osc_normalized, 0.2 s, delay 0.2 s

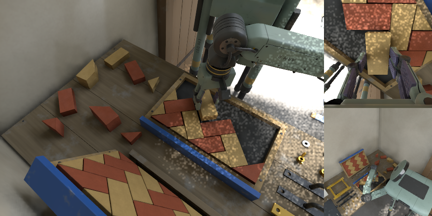R 477 -3 938, 0 -1 -100, 55 -83 1, 50. Base. Camera 860 20 1454, -48 -23 -84, -42 91 -1

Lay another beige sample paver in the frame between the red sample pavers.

[0.005, -0.004, -0.048, 0.000, 0.000, 0.000, 0.31, 0.000, 0.000, 0.000]
